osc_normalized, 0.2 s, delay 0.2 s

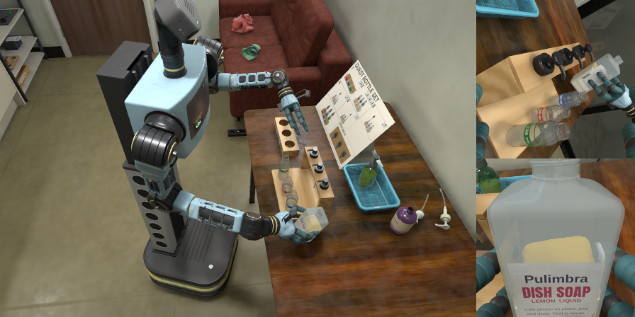R 520 -147 122, 79 46 -40, 45 -89 -12, 58, tips 18 -37 130, 19 37 131, -19 37 131, -19 -37 131. L 434 232 206, 51 -75 -42, -21 -58 79, 112, tips 19 66 131, 19 -66 131, -19 -66 131, -19 66 131. Base. Camera 426 -781 1132, -15 64 -75, 97 23 0

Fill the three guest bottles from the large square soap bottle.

[-0.171, 0.078, 0.034, 0.015, 0.269, 0.150, 0.23, 0.000, 0.000, 0.000, 0.000, 0.000, 0.000, 0.000, 0.000, 0.000, 0.000, 0.000, 0.000, 0.000, 0.000, 0.000, 0.000, 0.000, 0.000, -1.00, 0.000, 0.000, 0.000, 0.000, 0.000, 0.000, 0.000, 0.000, 0.000, 0.000, 0.000, 0.000, 0.000, 0.000, 0.000]
